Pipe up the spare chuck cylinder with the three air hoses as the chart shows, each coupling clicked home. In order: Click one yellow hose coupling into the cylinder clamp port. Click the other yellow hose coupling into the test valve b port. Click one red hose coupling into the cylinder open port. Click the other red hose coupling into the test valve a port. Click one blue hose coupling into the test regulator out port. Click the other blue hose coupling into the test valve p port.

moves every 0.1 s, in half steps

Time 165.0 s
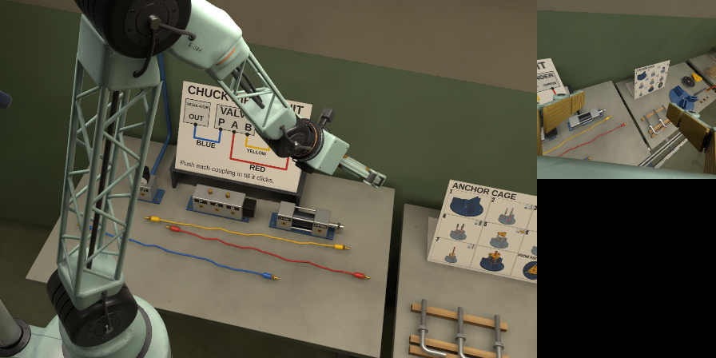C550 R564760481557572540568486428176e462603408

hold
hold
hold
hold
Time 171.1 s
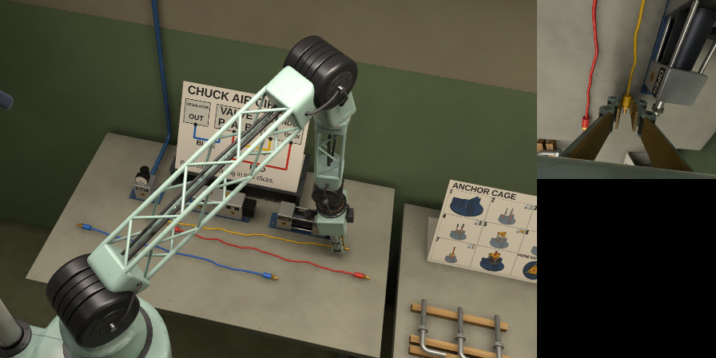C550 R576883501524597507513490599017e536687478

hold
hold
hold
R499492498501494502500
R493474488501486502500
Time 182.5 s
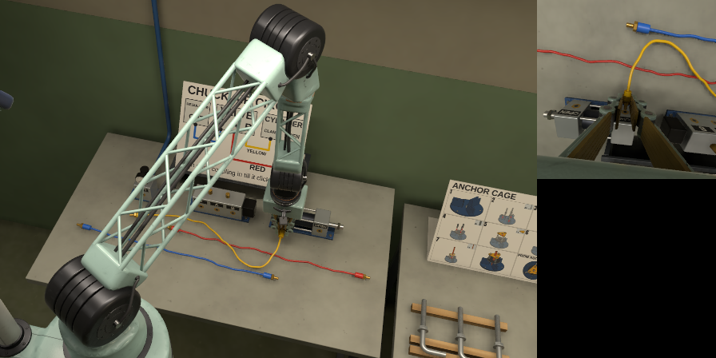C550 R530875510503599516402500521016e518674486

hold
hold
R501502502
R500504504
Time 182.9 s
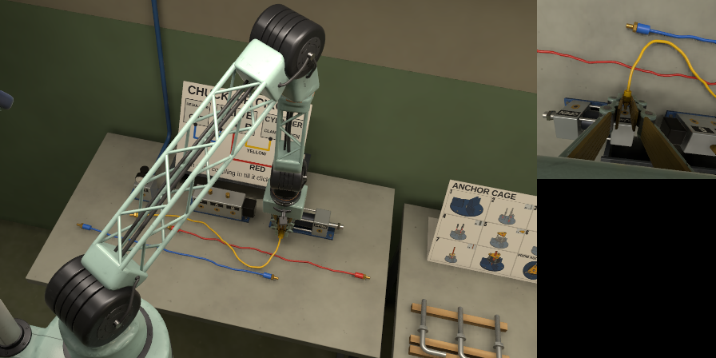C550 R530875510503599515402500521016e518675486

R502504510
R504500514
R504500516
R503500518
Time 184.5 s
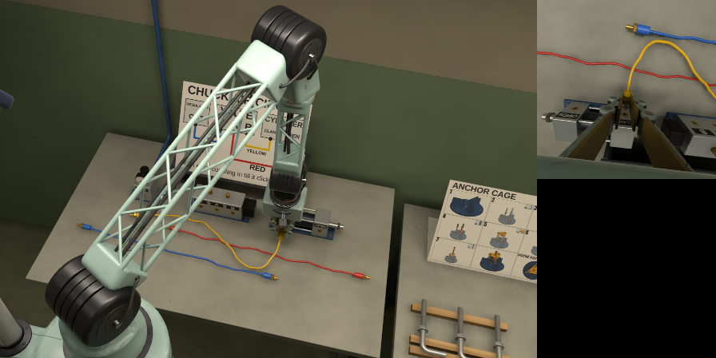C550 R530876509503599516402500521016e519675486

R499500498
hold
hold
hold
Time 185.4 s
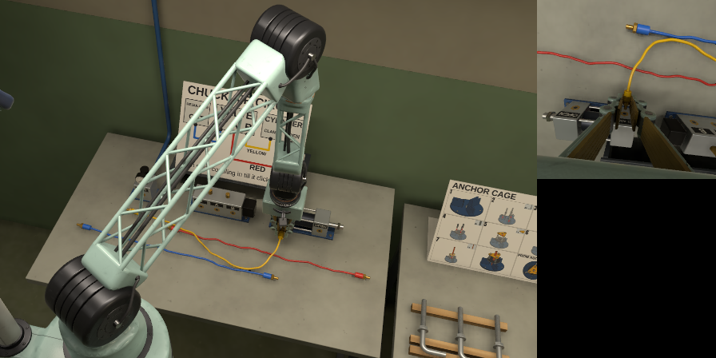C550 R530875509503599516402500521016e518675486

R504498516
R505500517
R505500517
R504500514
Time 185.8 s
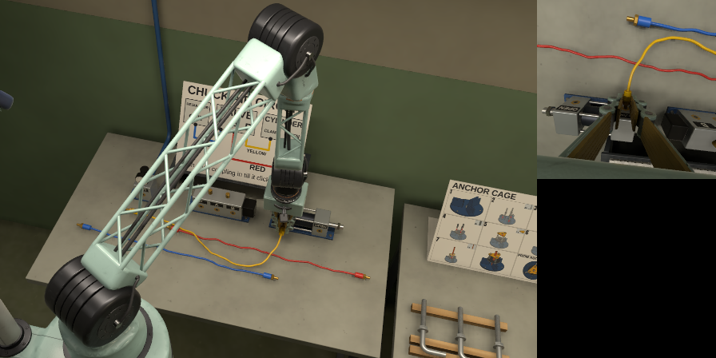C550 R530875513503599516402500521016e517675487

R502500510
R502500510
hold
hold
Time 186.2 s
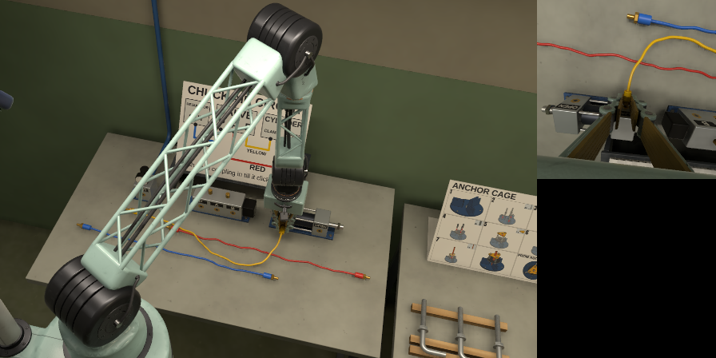C550 R530875514503599515402500521016e517675488

R500500494
R497500482
R495500474
R494500476
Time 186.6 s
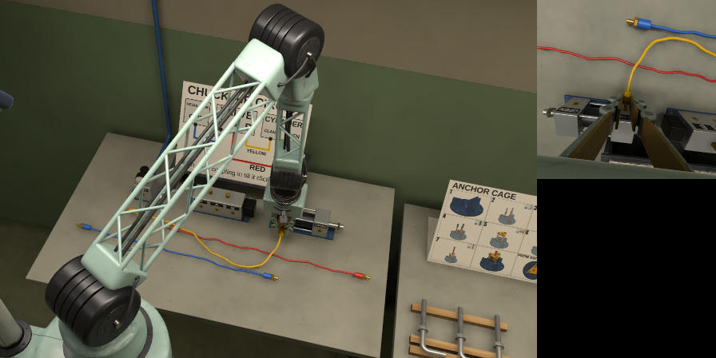C550 R530875511504598517402500521016e518674486

R496502486
hold
hold
hold
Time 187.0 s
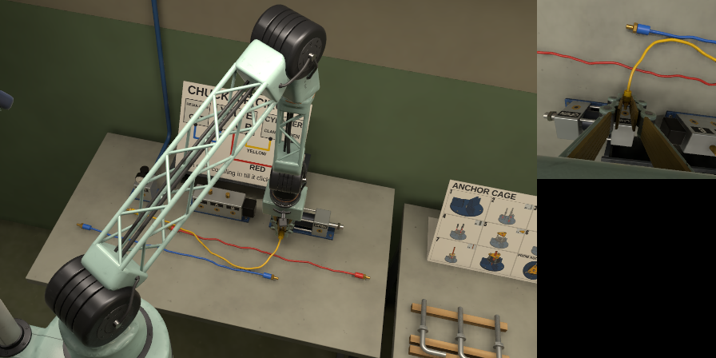C550 R530875509504599516402500521016e518674486

R499500503
R500502506
R501502513
R503500516
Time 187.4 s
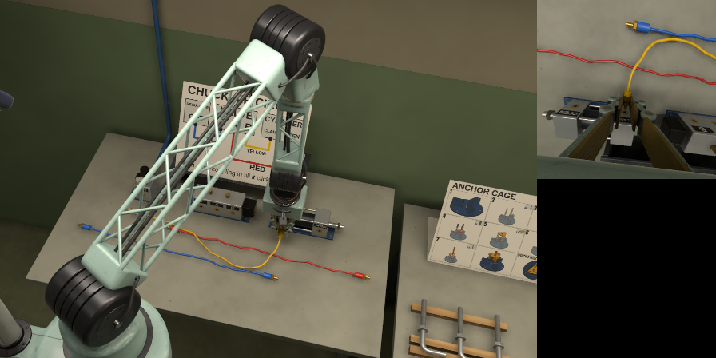C550 R530876510503599516402500521016e518675486

R505500517
R505500517
R504500516
R504500516
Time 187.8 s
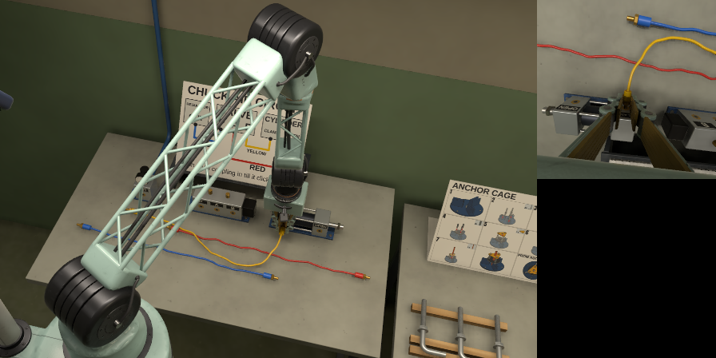C550 R530875513503599516402500521016e517675487

R502502510
hold
hold
hold
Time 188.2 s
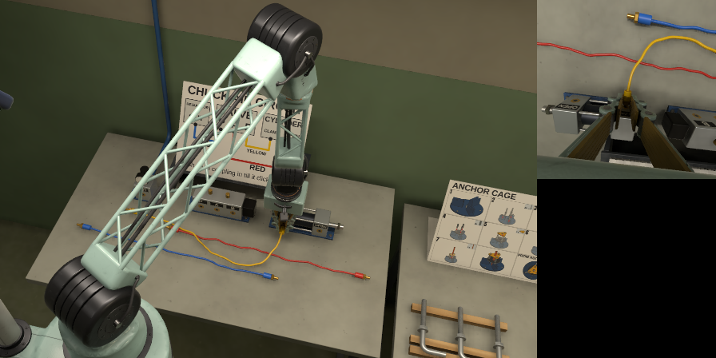C550 R530875514503599516402500521016e517675488

R502502504
R500500500500500500514
hold
R500500500
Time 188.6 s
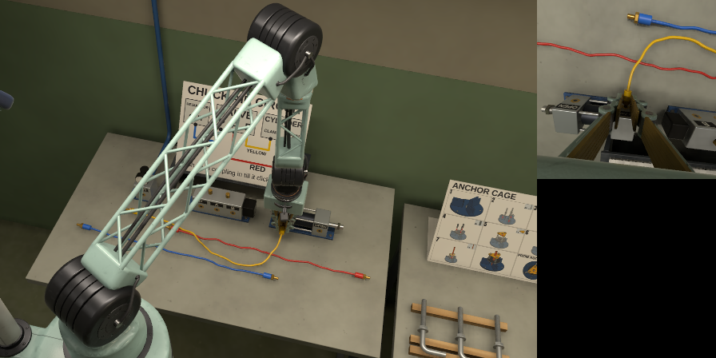C550 R530875514503599516402500521024e517675488

hold
hold
R498502496504500500500
R497504493508500499500
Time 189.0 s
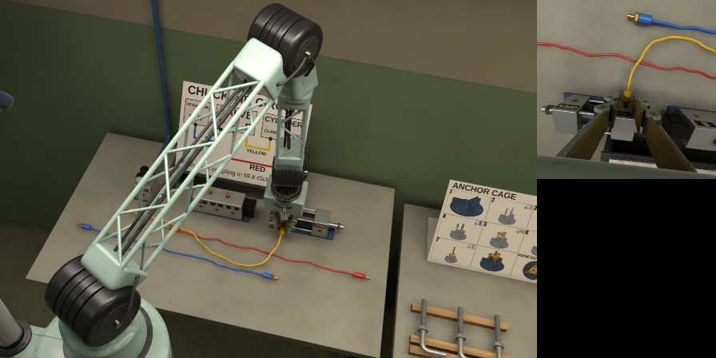C550 R530875513503599517402500521031e517675487

R497506488514500496500
R496506486516500496500
R498504486514500496500
R499502492511500500500
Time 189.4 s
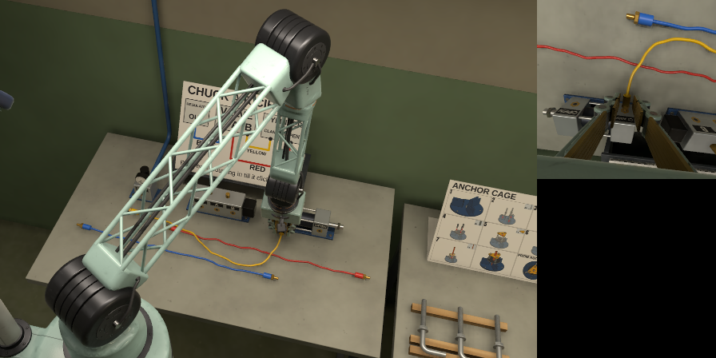C550 R530876511506596526402501521031e521677485

hold
hold
R499500498500500500500
hold
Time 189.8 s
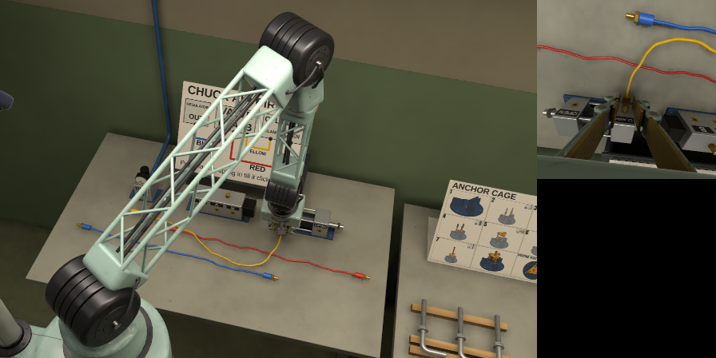C550 R530877510506596528402500521031e523678484

hold
hold
R500500500500500500470
hold
hold
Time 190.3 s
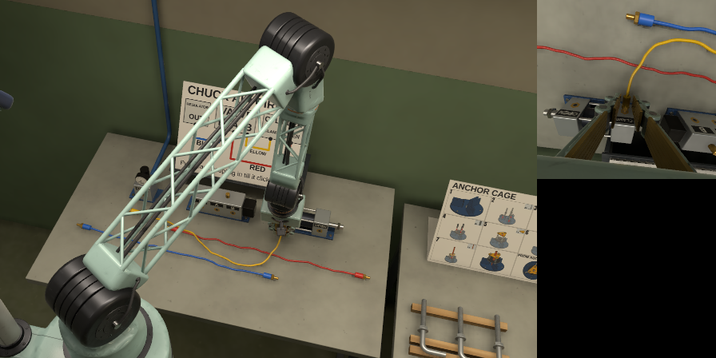C550 R530877510506596529402500521023e523678484

hold
hold
hold
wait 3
R501500502
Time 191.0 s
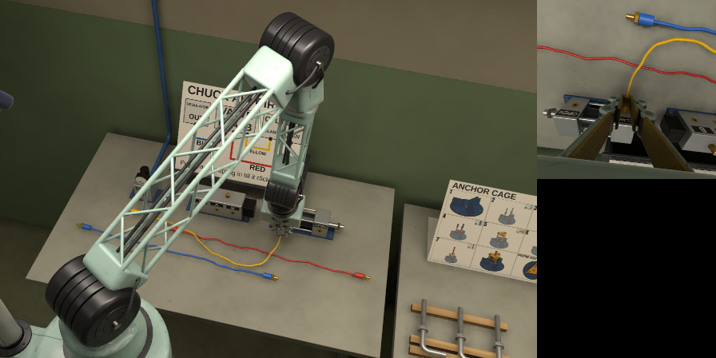C550 R530877510506596529402500521016e523678484

R501500508
R504500514
R504500520
R506500526
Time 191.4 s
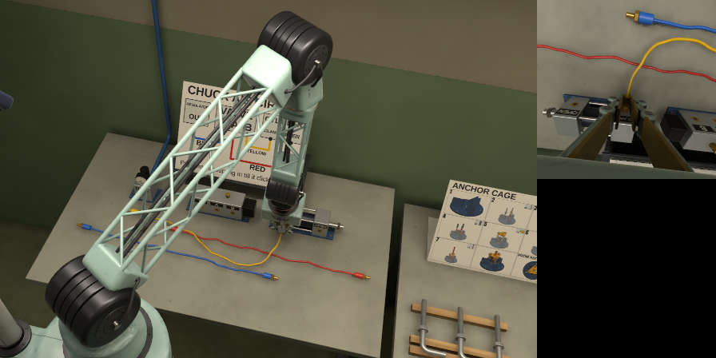C550 R530876511506596527402500521016e522677485

R506500526
R506500526
hold
hold
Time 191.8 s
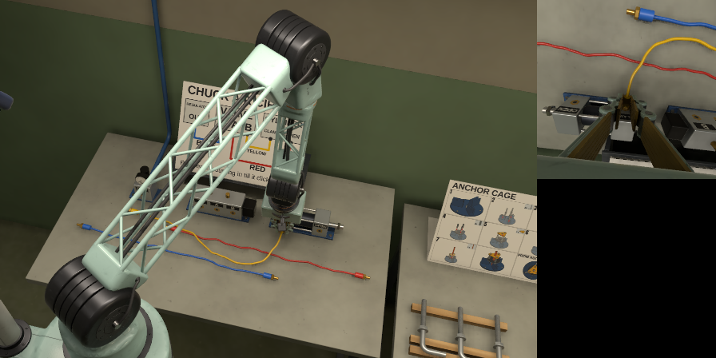C550 R530876512506596527402500521016e521677485

R504502509
R501500502504500500509
R501500497504500498500
R498500496
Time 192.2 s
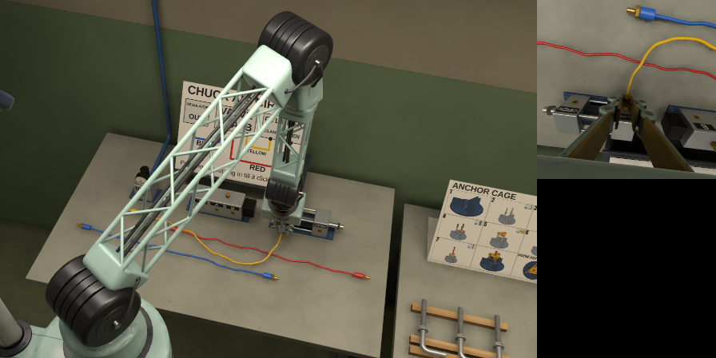C550 R530876512507595529402500521017e522678485

hold
hold
hold
hold
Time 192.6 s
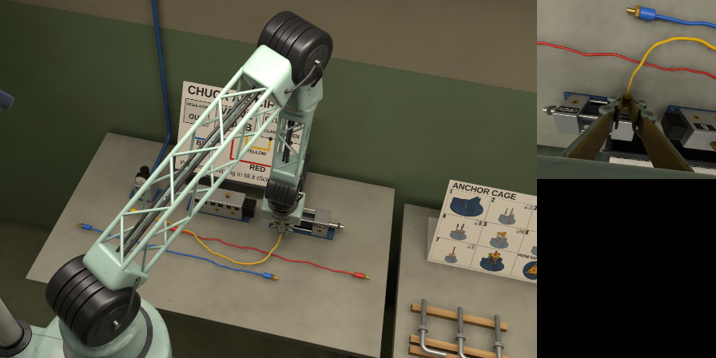C550 R530876512507595529402500521017e522678485

R500500500
R502500504498500501513
hold
hold
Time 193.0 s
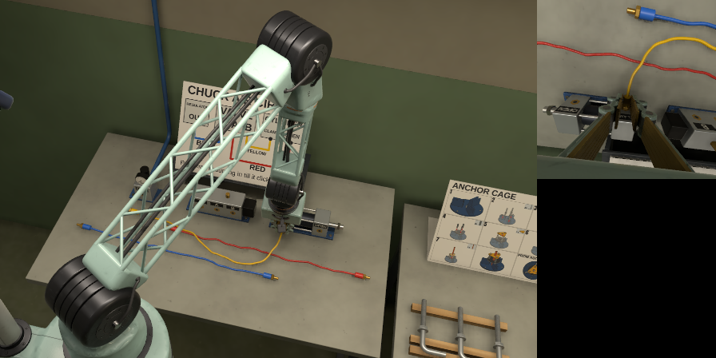C550 R530876512506596528402500521024e522677485

hold
hold
hold
R499496498
R494480490498498501500
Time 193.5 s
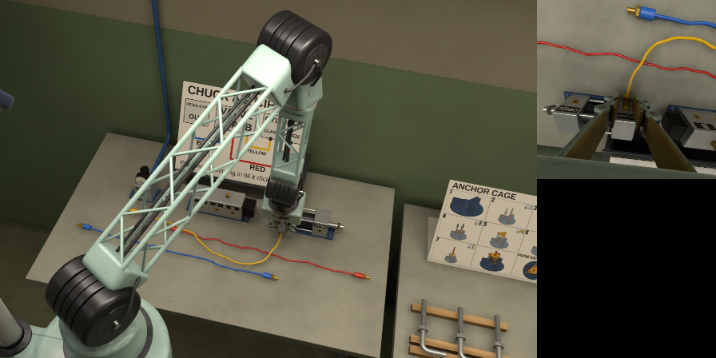C550 R530876512506596528402500521030e522677485

R486462482494494500500
R466450482494484500500
R444452485492474501500
R429466495494466500500
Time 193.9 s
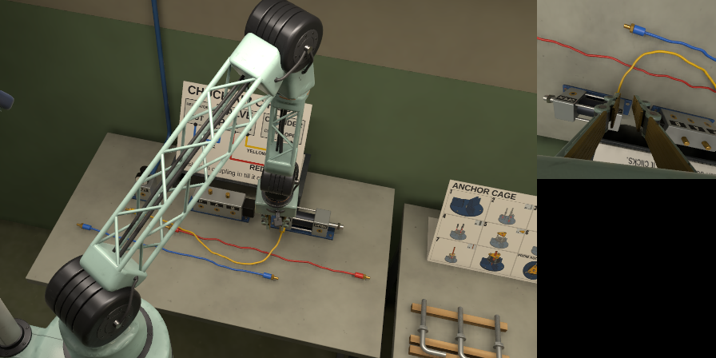C550 R522865509503597525400501507030e515667482

R420482505494462500500
R419492513493462503500
R417494513493462503500
R417498513497460503500
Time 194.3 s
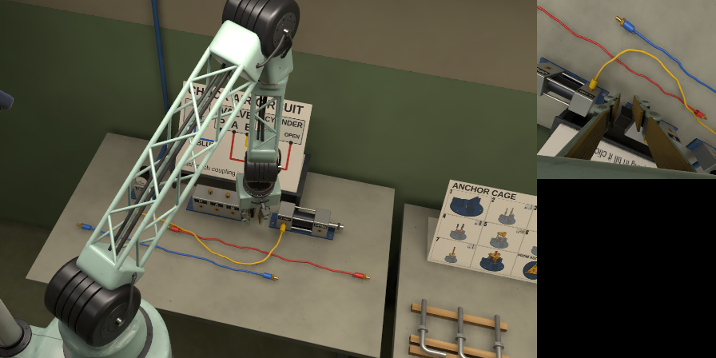C550 R504863511497598520402501478030e504663487

R416502516502460504500
R417504515504462505500
R417504513504462505500
R417504513502462506500
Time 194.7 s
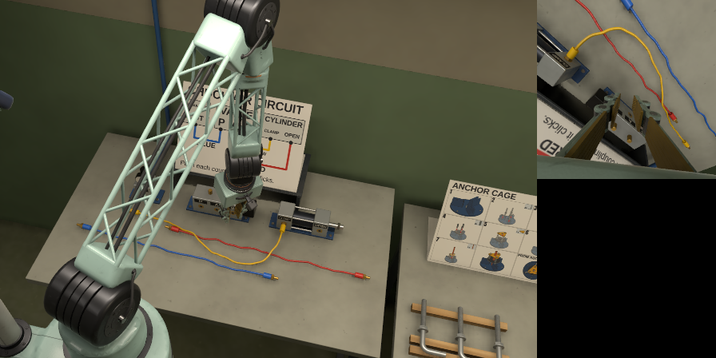C550 R487863514490598520413501451031e494663494

R417502513502462506500
R417502515504462505500
R417502515504462505500
R417502515502462506500
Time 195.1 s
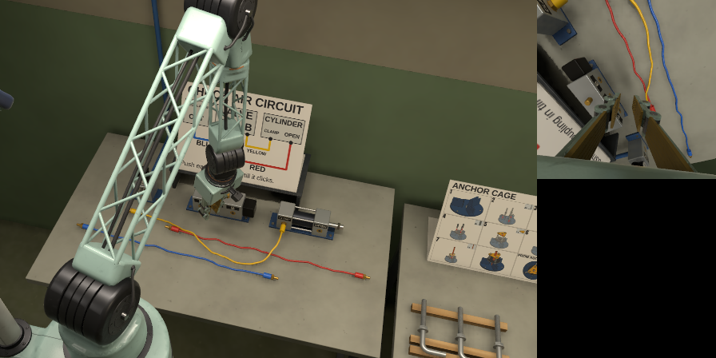C550 R469863518483597518430501429030e484663500

R419502514502462506500
R419502514502462506500
R417502515503462507500
R417502515501462508500
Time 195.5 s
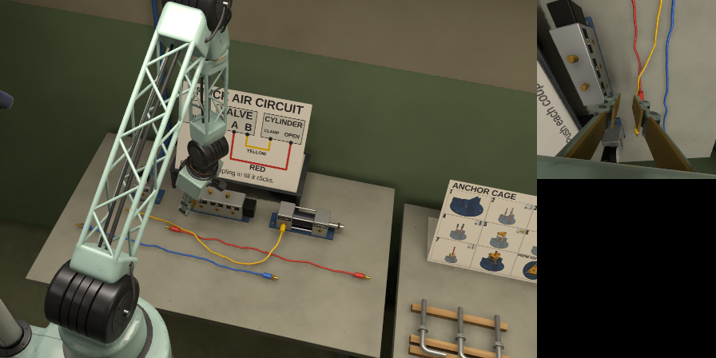C550 R451863521477596513453501412030e472664506

R419502514500462506500
R419502514502462506500
R420500516502462506500
R422504515500462506500
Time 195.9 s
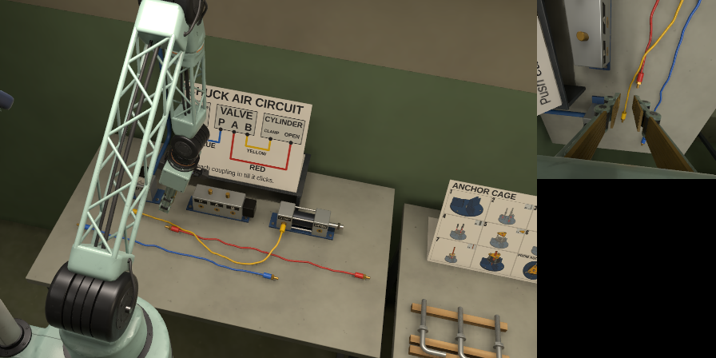C550 R434863524472596506480500402030e458665511

R422510515500464506500
R429516517500466506500
R436518514500470506500
R451520512500478504500
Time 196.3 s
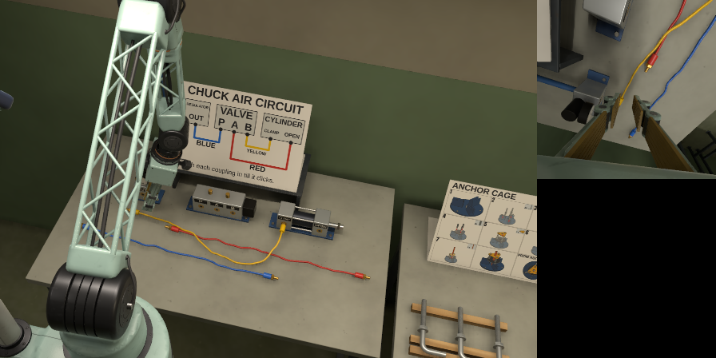C550 R419867527469595498504499400030e445669516

R465518510502488504500
R482512508
R494504502501500502500
hold
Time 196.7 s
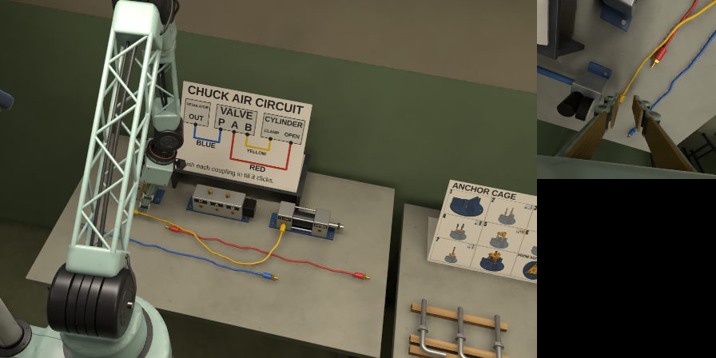C550 R416869528468595497508500400030e441672519

hold
R500496500500504500500
R500490500501512497500
R494486502501520497500
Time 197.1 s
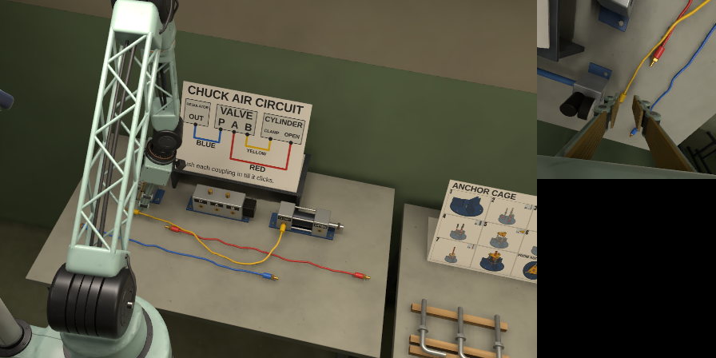C550 R416868528469595499502500400030e441670518

R488486503500526496500
R483496505500528494500
R480504504500528494500
R483508505500526496500
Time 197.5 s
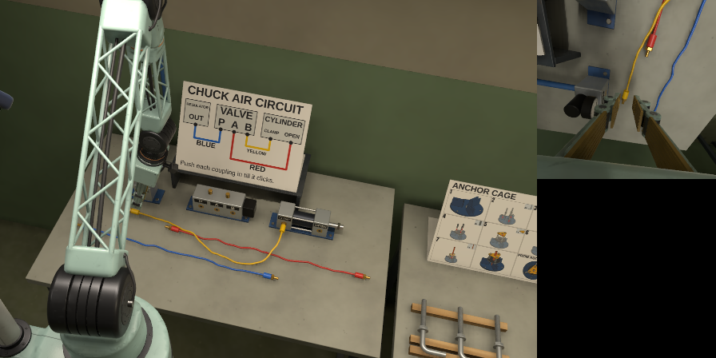C550 R412867529473596505481500402030e435668517

R487508505498520496500
R488508503499514498500
R490508502500508500500
R494506500502504499500
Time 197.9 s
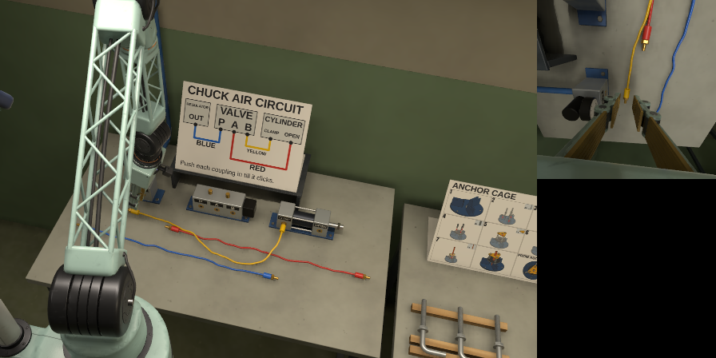C550 R410869530475596507472500404030e431669518

hold
R500500500500500500500
hold
hold
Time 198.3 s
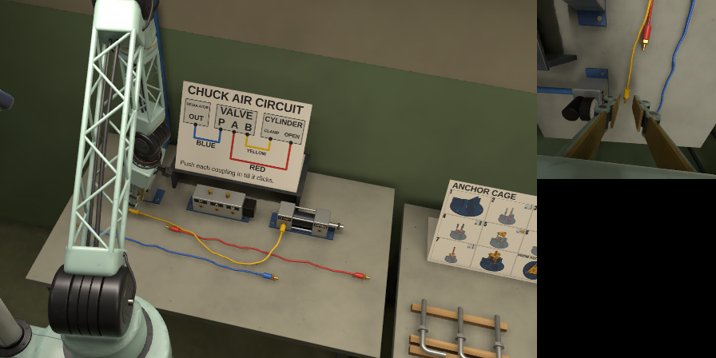C550 R410869530475597507472500404030e431670518

R496520502
R493540503
R493550503
R494546500
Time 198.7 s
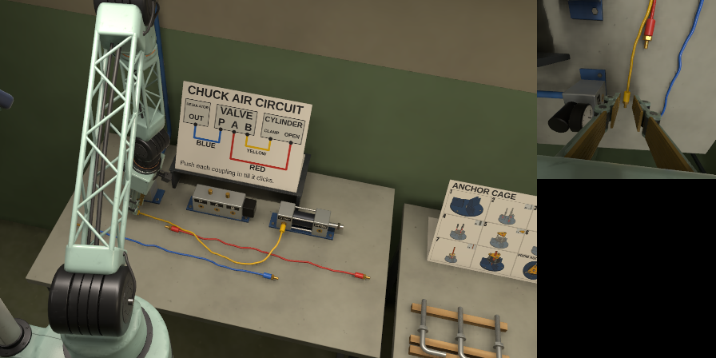C550 R408877530475597507472499404030e430677522

R496538502
R499530503
R500514500
R500504500
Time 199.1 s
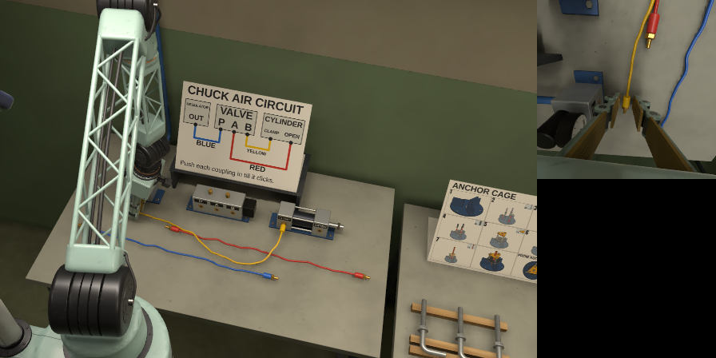C550 R408883530475596507472500404031e429683526

hold
hold
hold
R500500500500500500470
hold
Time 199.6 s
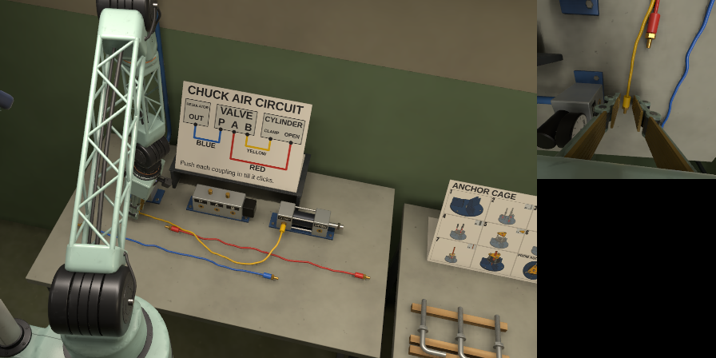C550 R408883530475596507472500404026e429683526

hold
hold
hold
hold
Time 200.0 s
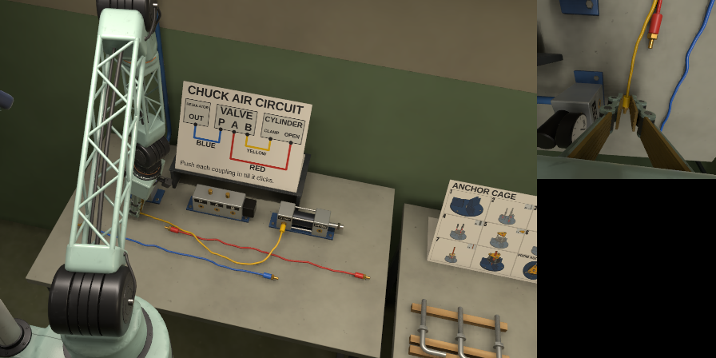C550 R408883530475596507472500404015e429683526

hold
hold
hold
hold
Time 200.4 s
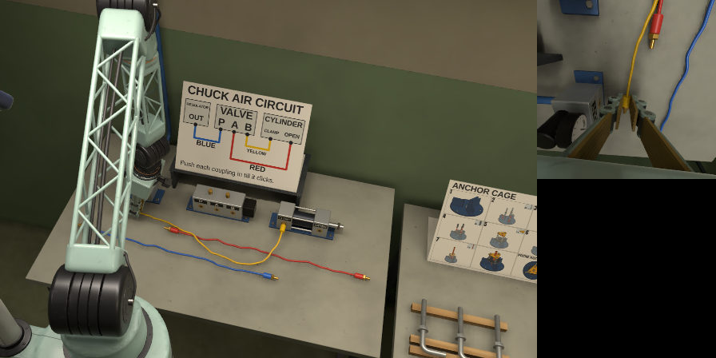C550 R408883530475596507472500404015e429683526

hold
hold
hold
hold
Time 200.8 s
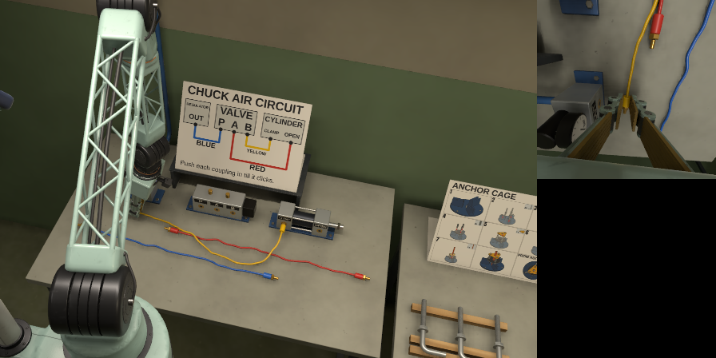C550 R408883530475596507472500404015e429683526

hold
hold
hold
hold
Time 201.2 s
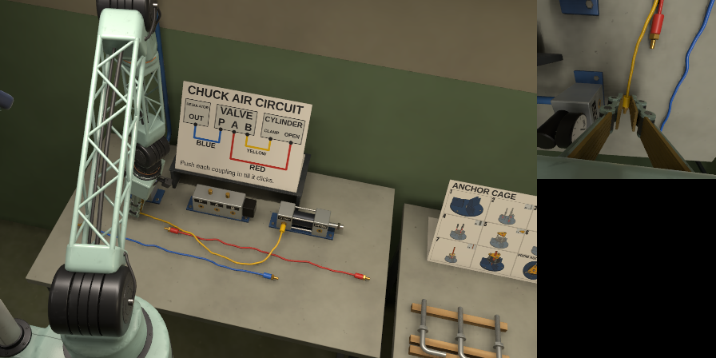C550 R408883530475596507472500404015e429683526

hold
hold
hold
hold
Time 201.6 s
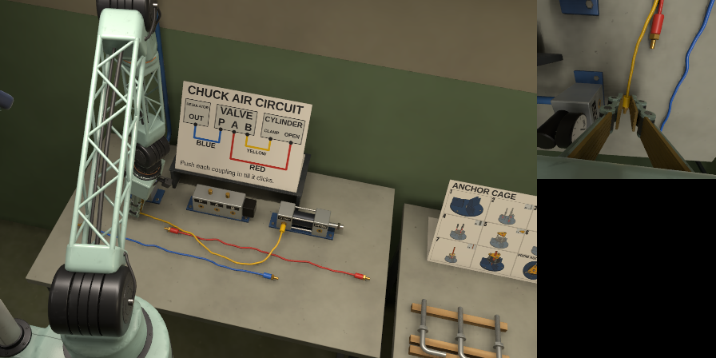C550 R408883530475596507472500404015e429683526

hold
hold
hold
hold
